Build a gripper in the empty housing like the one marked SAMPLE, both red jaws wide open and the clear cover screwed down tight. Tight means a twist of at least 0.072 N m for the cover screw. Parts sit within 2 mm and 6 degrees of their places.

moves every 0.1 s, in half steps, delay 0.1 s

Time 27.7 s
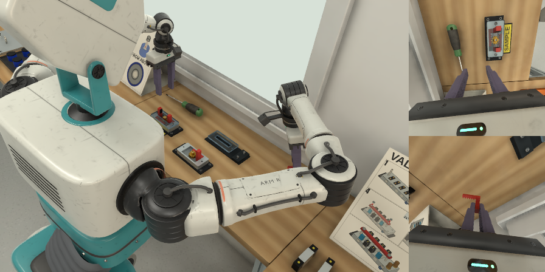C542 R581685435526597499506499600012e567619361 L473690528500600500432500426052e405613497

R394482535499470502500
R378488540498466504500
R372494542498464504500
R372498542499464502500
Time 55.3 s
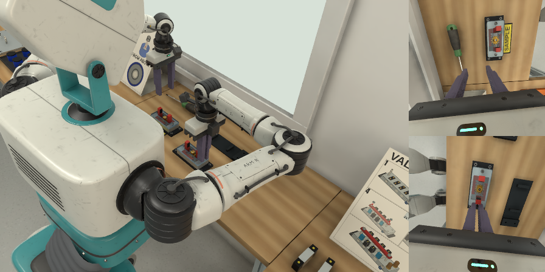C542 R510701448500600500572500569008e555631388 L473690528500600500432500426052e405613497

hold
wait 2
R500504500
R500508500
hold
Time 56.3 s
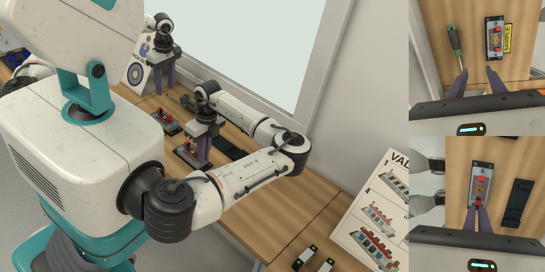C542 R510702448500600500572500569008e555632388 L473690528500600500432500426052e405613497

hold
hold
hold
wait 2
R500476500 L540502502505500496500
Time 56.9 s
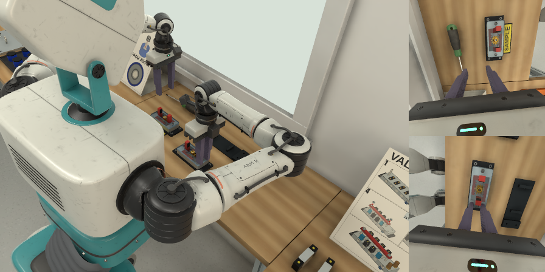C542 R510702448500600500572500569020e555632388 L473690528500600500432500426052e405613497

R500452500 L580506503509500491500
R500442500 L594520504511500492500
R503440499501506503535 L582530504511500492500
R516426500500542516500 L549522502
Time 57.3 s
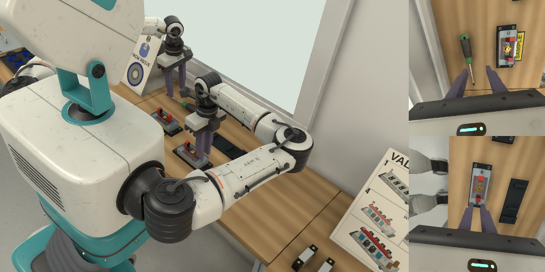C542 R510692448500600501573500569020e556627387 L489693528505600506433508427052e418616495

R533412498501578530500 L515508501
R542402498504594539500
R542396498504596543500
R542392498502594547500 L500500500
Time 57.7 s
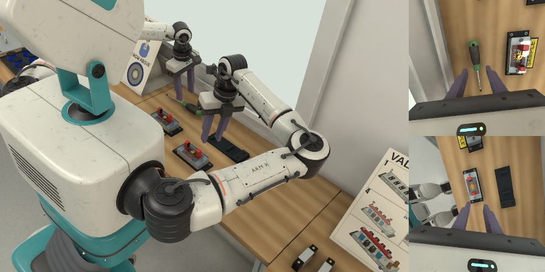C542 R518673448479597509596519519055e564623373 L493695529507599508433510427052e420616495

R544392495500592550500e528482415
R544388490499588552500
R542392489499580552500
R525434491500548534500
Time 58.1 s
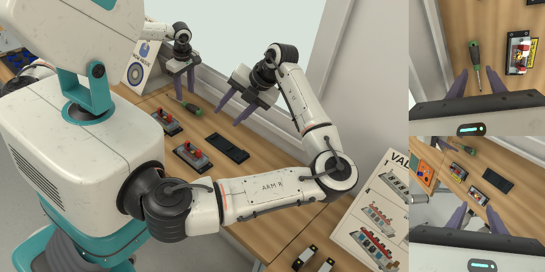C542 R527648446458585533574553458055e569620354 L493695529507599508433510427052e420616495

R508478498500516512500
R499500502499502502500
hold
L500504500500500500486
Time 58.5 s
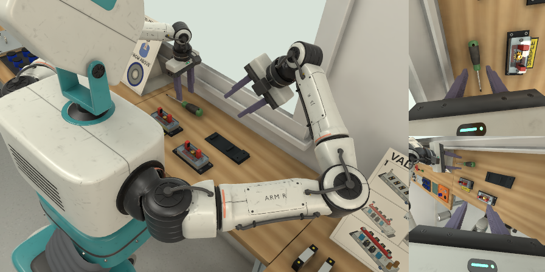C542 R529643446454580539561560448055e569620351 L493695529507599508433510427052e420616495

L504526502
L505550503
L507562504
L507558504501500498500
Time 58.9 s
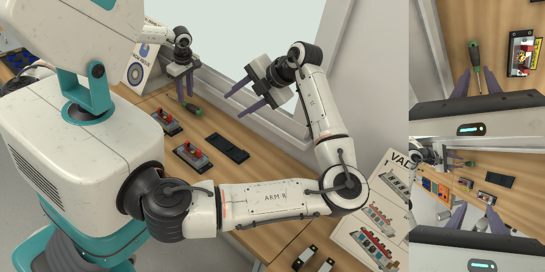C542 R529643446454580539561560448055e569620351 L493702529507600507433510427038e422621495

L506538501
L504516502
hold
hold
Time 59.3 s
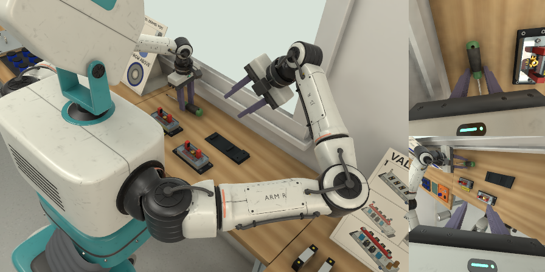C542 R529643445454580539561560448055e569620351 L494709530507599508433511427038e423624495

L500498500500500500462
hold
hold
hold
hold
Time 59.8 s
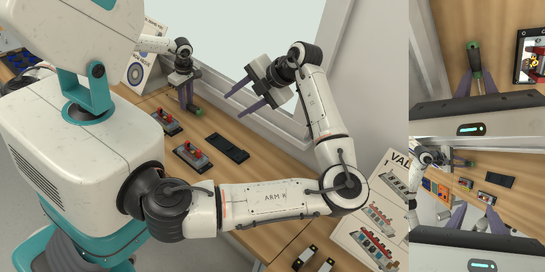C542 R529643445454580539561560448055e569620351 L495709529507599508433511427027e423624495

hold
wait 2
L496456495e488468500
L495414488
L511410467495500493500
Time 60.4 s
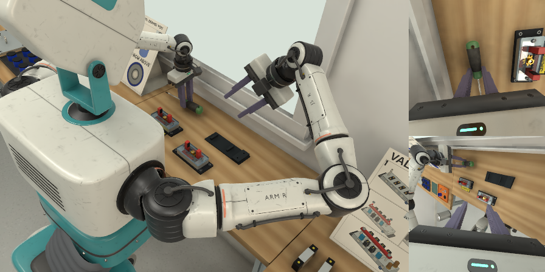C542 R529643446454580539561560448055e569620352 L494700529508599508433511427027e421618495

L532440442489502487500
L553464413483502477500
L566476388480500471500
L566474376474498468500
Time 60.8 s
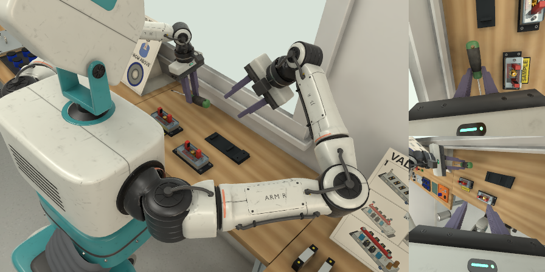C542 R529643446454580539561560448055e569620351 L504690511523597498434514426027e416615496

L562466374472500468500
L555456375472500468500
L546448375470498467500e470502504
L534440375468498467500e468508505
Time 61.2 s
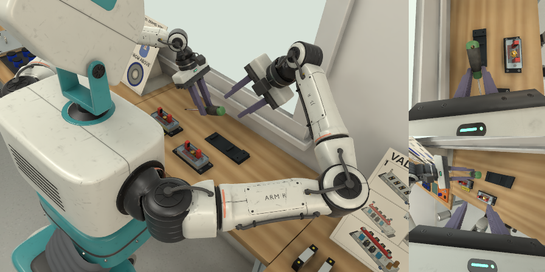C542 R529643445454580539561560448055e569620351 L516681483545587479438513422027e410616497

L525432377467498468500e463510505
L515428378467500468500
L505430387468500471500
L500454429478500481500
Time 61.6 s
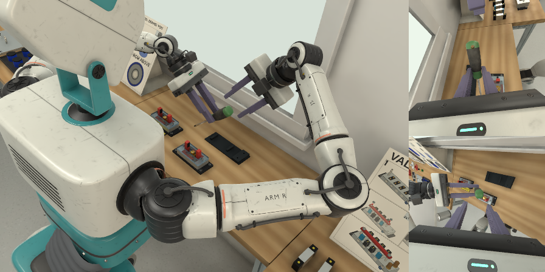C542 R529643445454580539561560448055e569620352 L519666457563567461442508419027e403618498

L499482477
L501498498
hold
R496504503
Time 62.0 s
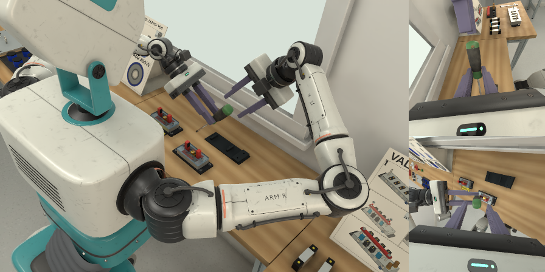C542 R529643446454580539561560448055e569620352 L519664454565564459442507419027e402619498

R484526512
R471550523499500497500
R467558527
R468554526
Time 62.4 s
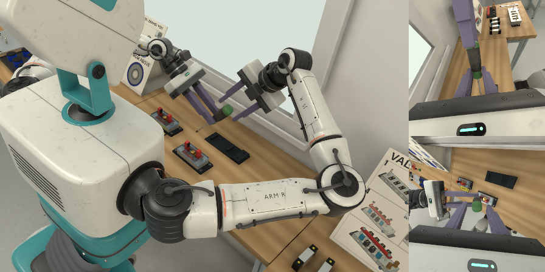C542 R524651450455581538562559448055e569623355 L519664454565564459442507419027e402619498

R473546520
R481532514
R491516509
hold
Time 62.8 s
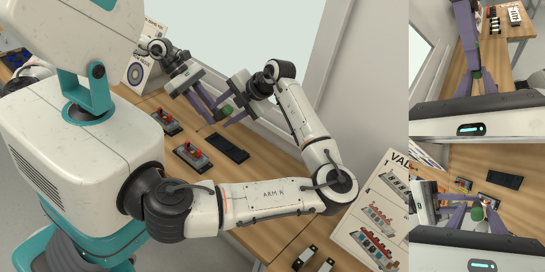C542 R520659453455581538562559448055e568626357 L519664454565564459442507419027e402619498

hold
R501500498500500500460
R500500500500500500460
R500500500500500500460
hold
R500500500500500500460
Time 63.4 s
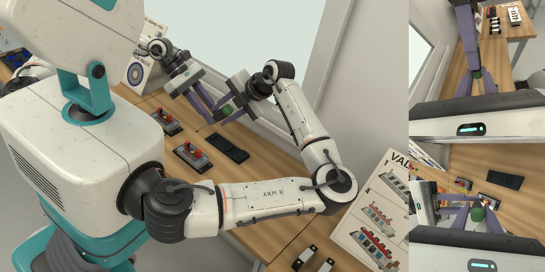C542 R520659453455581538562559448029e568626357 L519664454565564459442507419027e402619498

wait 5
L500500500500500500533
hold
hold
hold
hold
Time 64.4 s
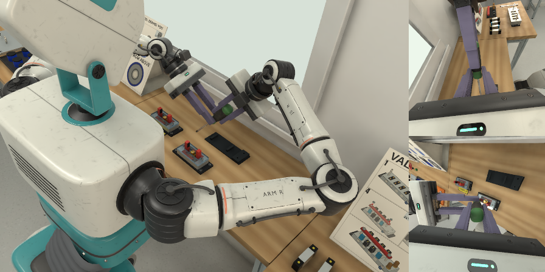C542 R520659453455581538562559448028e568626357 L519664454565564459442507419046e401619498

hold
hold
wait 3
L475474516
L448450533
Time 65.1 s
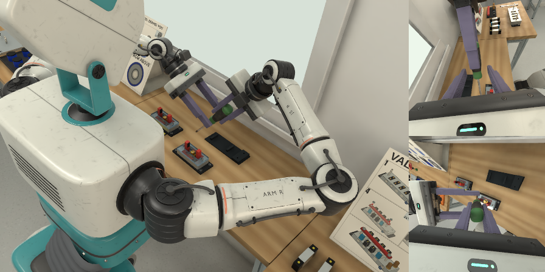C542 R520659453455581538562559448028e568626357 L517662456565564459442507419060e399618498

L433446543
R498500499502494496500 L430460548
R495498502512460479500 L423478558
R489492503524426461500 L414490569
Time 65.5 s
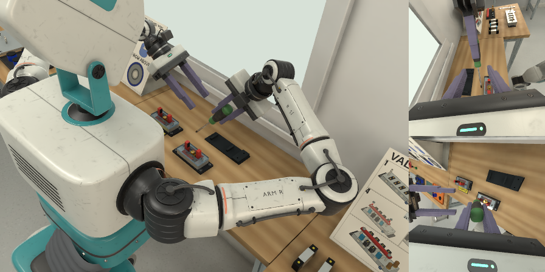C542 R520659453456582536571557459028e568626360 L502653466565564459442507419060e383619496

R485490506528410454500 L411498574
R486492504527404455500 L411500574
R490494501526402457500 L412500573
R493494501525402459500e481476542 L411502574
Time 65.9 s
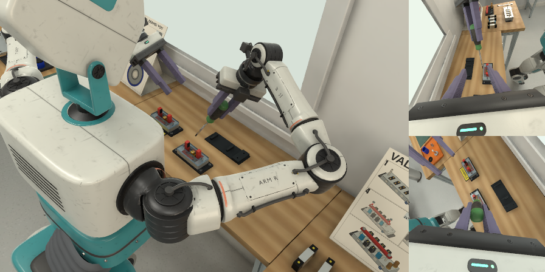C542 R517657454464590524591529529028e564623371 L483653483565564459442507419060e367622491

R494494499519400460500 L411502574
R496494500516400463500 L417502568
R497496501514398467500 L447502542
R498496499511396467500 L482500515
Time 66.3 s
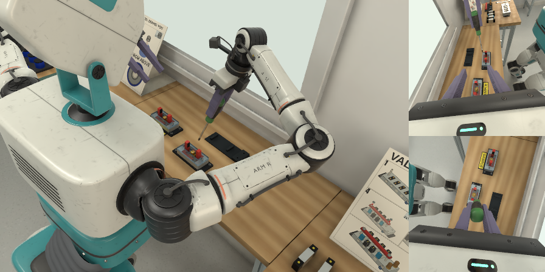C542 R516656454477596513549500587028e559618380 L466653496566563459442507419060e359624486

R500498496506396469500e473468537
R502498496503396470500e473452528
R502496496499394472500e471440520
R504496497496400475500e468438517
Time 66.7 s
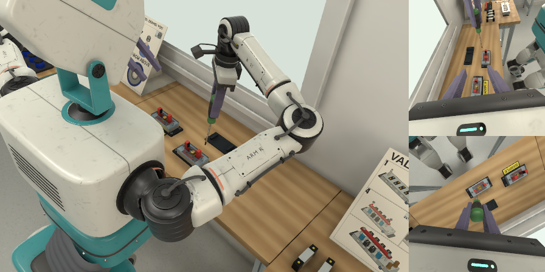C542 R516656453493600503471496596028e554609387 L466653496565564459442507419060e359624486

R503496499497438485500
hold
hold
R500498500500500500500
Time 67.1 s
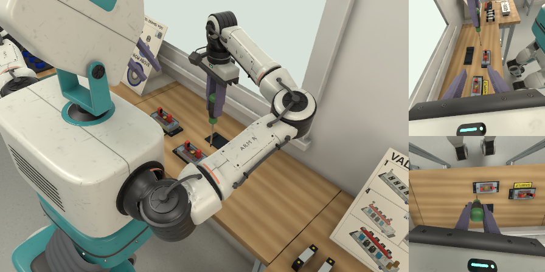C542 R516655453500600500446500584028e551604388 L466653496565564459442507419060e359624486

hold
R496504498
R475530484
R456554471
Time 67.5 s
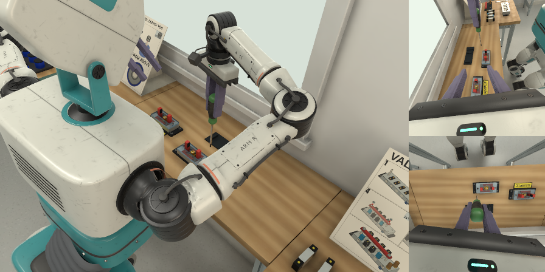C542 R514658452500600500446500584028e551605388 L466653496565564459442507419060e359624486

R467546477
R489526492
R498514499
R500508500
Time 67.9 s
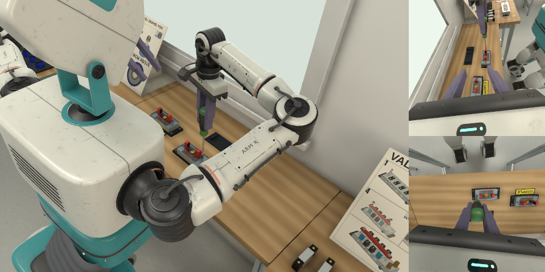C542 R510665449500600500446500584028e553609388 L466653496565564459442507419060e359624486

R500506500
R500508500
hold
R500504500
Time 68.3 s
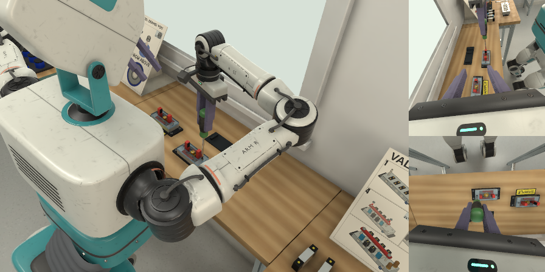C542 R510666449500600500446500584028e553609388 L466653496565564459442507419060e359624486

hold
hold
R500504500500546500500
R500504500500594500500
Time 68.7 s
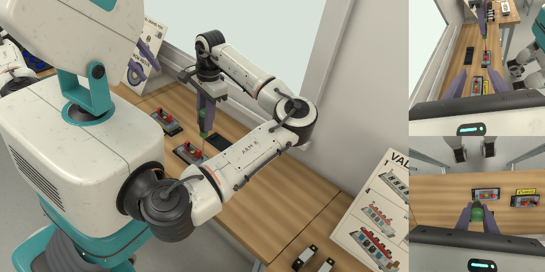C542 R510666449500600500458500591028e553609388 L466653496565564459442507419060e359624486

R500504500500612500500e497482496
R502504501500614500500
R502504501500614500500
R500504500500614500500
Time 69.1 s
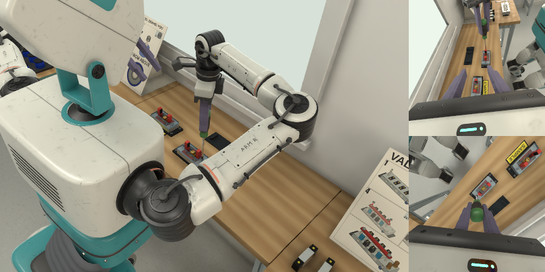C542 R510666449500600500539500592028e552605387 L466653496565564459442507419060e359624486

R500504500500614500500
R500504500500614500500e497480494
R500504500500614500500
R500504500500614500500
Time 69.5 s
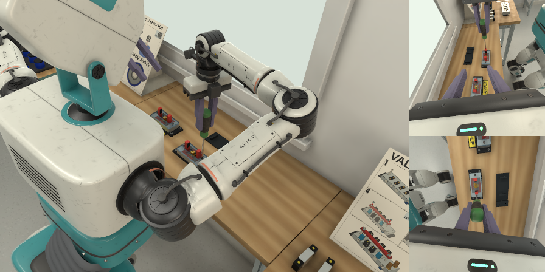C542 R510666449500600500595500531028e551601386 L466653496565564459442507419060e359624486

R500504500500614500500
R500504500500614500500
R500504500500612500500e491474495
R500504500500612500500
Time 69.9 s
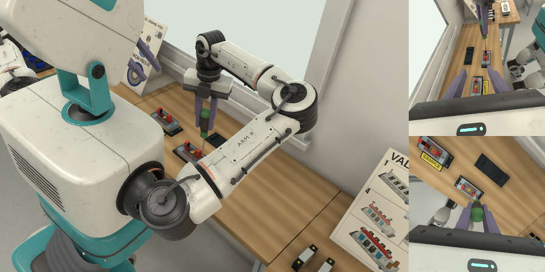C542 R510666449500600500586500450028e550597385 L466653496565564459442507419060e359624486

R500504500500614500500
R500504500500614500500
R499504502498614499500
R497504501498606499500
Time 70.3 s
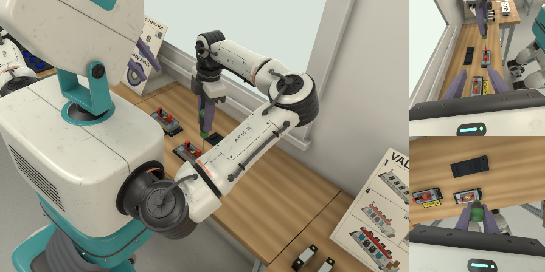C542 R510666449500600500520500402028e548592384 L466653496565564459442507419060e359624486

R498504499500568500500
hold
R500504500
hold
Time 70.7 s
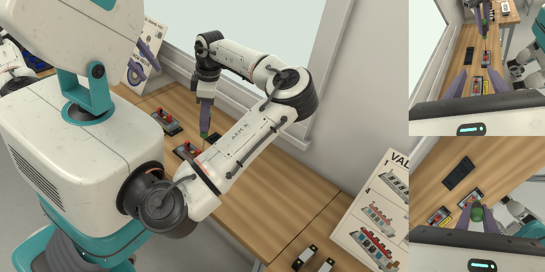C542 R510666449500600500490500400028e547590384 L466653496565564459442507419060e359624486

R500504500500494500500
R500498500500464500500
R500492500500428500500e504508500
R502490501500402500500e506514501
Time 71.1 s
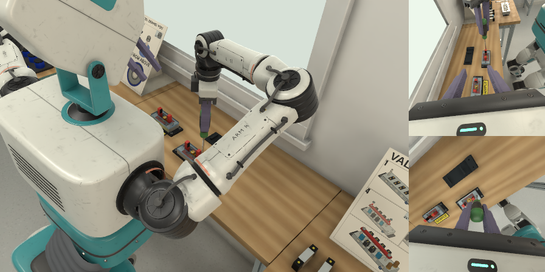C542 R510666449500600500518500402028e547591384 L466653496565564459442507419060e359624486

R500494500500388500500e511522504
R500498500500384500500
R500500500500382500500
R500502500500382500500
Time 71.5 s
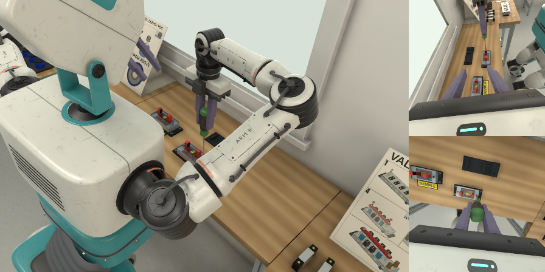C542 R510665449500600500586500449028e550596385 L466653496565564459442507419060e359624486

R499500502500382500500
R500500500499382502500
R500500500499382502500e505518503
R500500500500382500500
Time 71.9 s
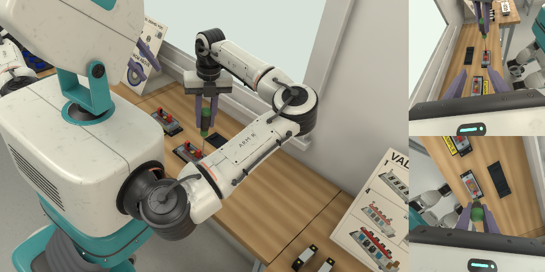C542 R510665449500600500594500535028e551601386 L466653496565564459442507419060e359624486

R500498500500380500500
R500500500500380500500
R500500500500382500500
R500500500500382500500
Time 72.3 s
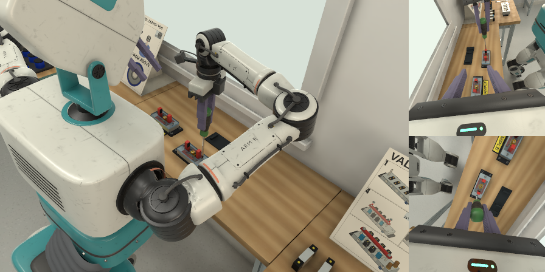C542 R510665449500600500531500595028e552606387 L466653496565564459442507419060e359624486

R498500499500382500500e500510504
R497500501500382500500
R500500500500380500500
R500500500498380499500
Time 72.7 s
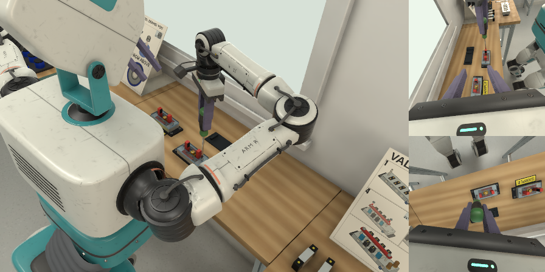C542 R510665449500600500446500584028e553609388 L466653496565564459442507419060e359624486

R500500500500382500500
R498500499500382500500
R501500498500390500500
R500506500500430500500
